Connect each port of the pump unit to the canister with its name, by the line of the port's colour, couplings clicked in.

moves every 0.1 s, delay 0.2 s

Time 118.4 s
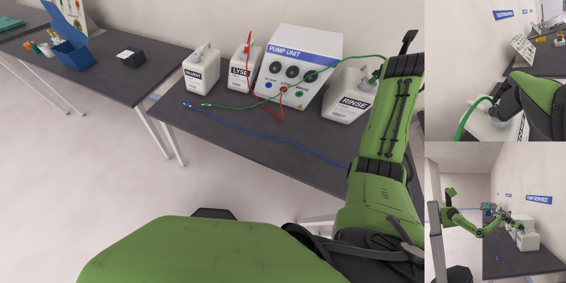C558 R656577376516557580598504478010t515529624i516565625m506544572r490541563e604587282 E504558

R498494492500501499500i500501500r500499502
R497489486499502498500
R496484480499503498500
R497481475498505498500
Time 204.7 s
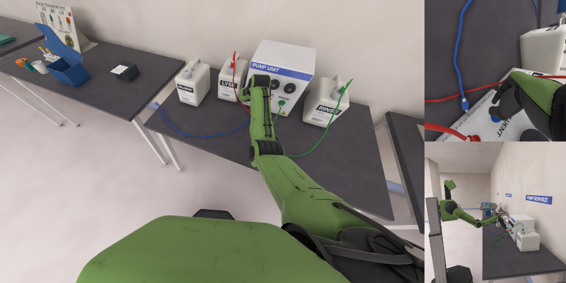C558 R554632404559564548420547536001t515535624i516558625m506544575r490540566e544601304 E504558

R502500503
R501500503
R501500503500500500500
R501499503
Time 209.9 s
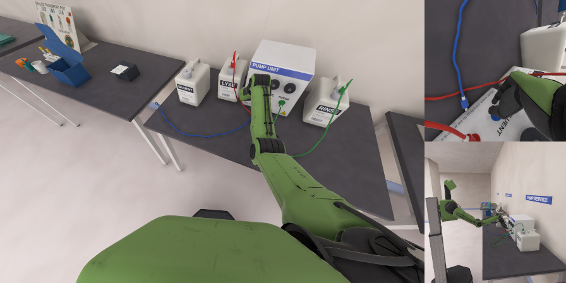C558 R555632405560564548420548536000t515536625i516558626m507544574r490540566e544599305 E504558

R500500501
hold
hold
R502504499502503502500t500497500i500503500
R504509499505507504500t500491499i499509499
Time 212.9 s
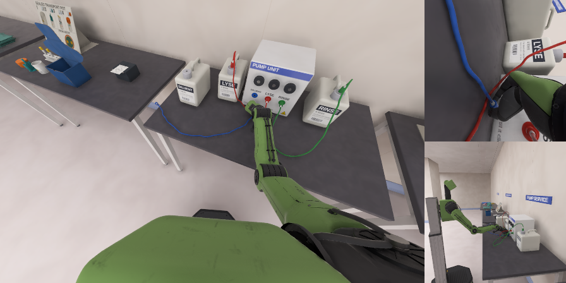C558 R565652401558568546437502577005t515533624i515562625m507544574r490540566e549615289 E504558

Rm500500497r500500497
Ri508462478m500500497r500500497
Rm500500497r500500497
Rt505535482m500500497r500500497
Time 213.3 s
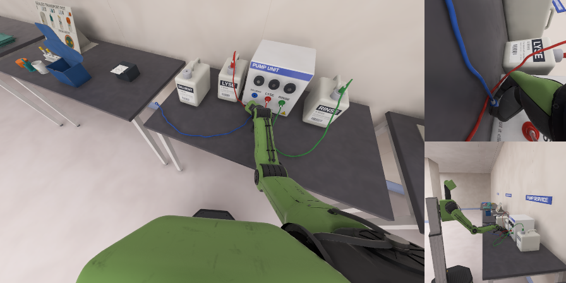C558 R565652401558568546437502577002t515536623i516562625m507544570r490540562e549615289 E504558

Rt505533483i508463480m500500497r500500497
Rt504532484i507465481m500500497
Rt504530485i507467483m500500497r500501498
R500502499t503529487i506468485m500500497
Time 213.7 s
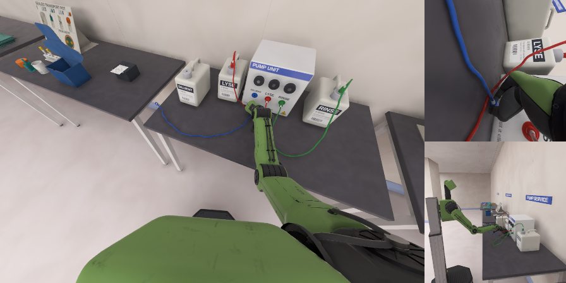C558 R565652401558568546437502577002t516536623i515562625m507544567r490540559e549615289 E504558

R498498498t503528487i506469485r500501499
R495492497499499500500t503527488m500501498r499501499
R493486496499498499500t502523490i505473488
R492483495499497498500t501515495i503480493r500501499
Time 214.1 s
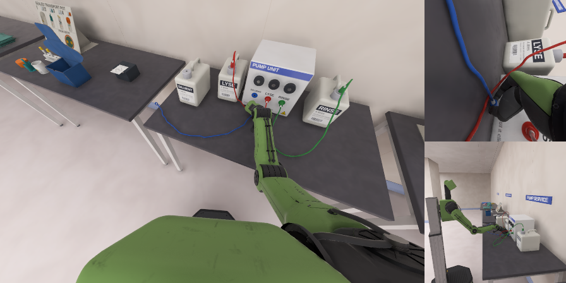C558 R563651400557568546436502577003t516535623i516562625m507544563r490542557e549616288 E504558

R493484498497495495500t500510497i502486495r500501499
R494487501495493492500
R494488503494491490500t501512496
R493488503494489489500t501515495i503485495
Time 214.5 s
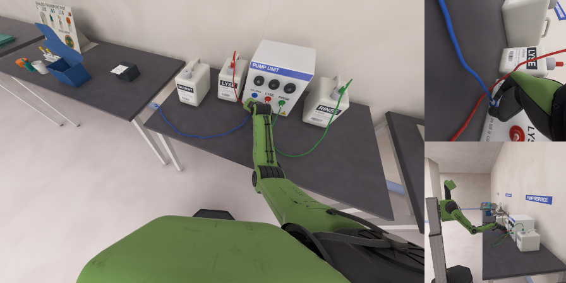C558 R560644399559566547431510572005t515533624i515561625m507545563r490543556e547615289 E504558

R493486503494489489500t501517494i503483494
R494486502494489489500t501518494i503482493
R494487502494489490500i503481493
R494489502494490491500
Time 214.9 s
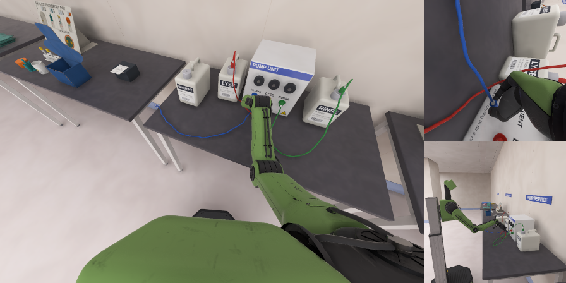C558 R558638401561560552423528558004t516534624i516561625m507545563r490543556e545612293 E504558

R494490502495491493500
R495491501497493494500
R496493500497494495500
R497494501498495496500
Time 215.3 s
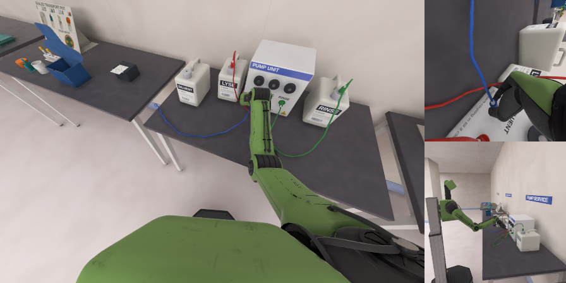C558 R555634401560557556420541545004t516534624i516561625m507545563r490543556e544610296 E504558

hold
hold
hold
hold
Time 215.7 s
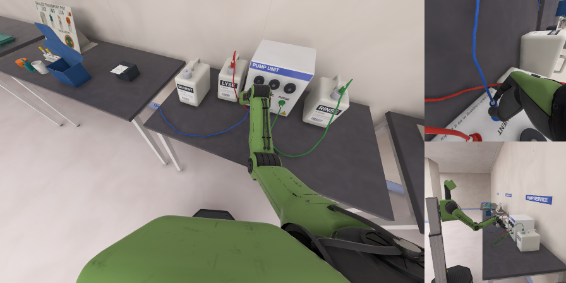C558 R554632402560556558420544540004t516534624i516561625m507545563r490543556e543609297 E504558

hold
hold
R501499501
R503498503
R503498504500500499500
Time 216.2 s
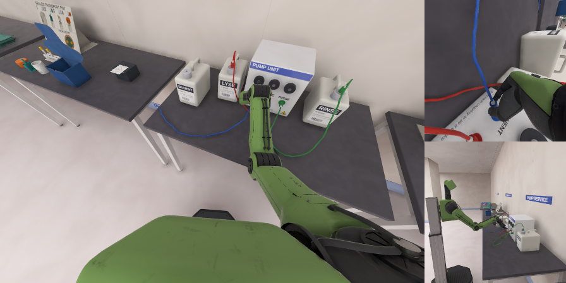C558 R555632402560556558420544540004t516534624i516561625m507545563r490543556e543608297 E504558

R502500505
R502500505
R501499504
R501500503t502517494
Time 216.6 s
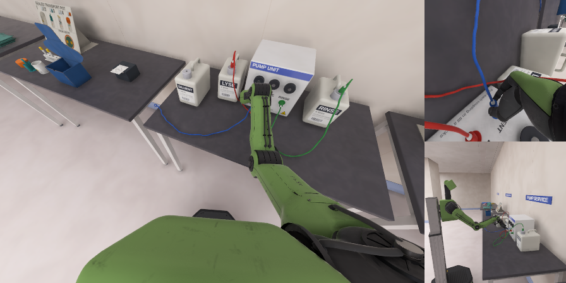C558 R556632404560555558420545540004t516534624i516561625m507545563r490543556e544607299 E504558

R501500502
R501500502
R500500503
R500500503
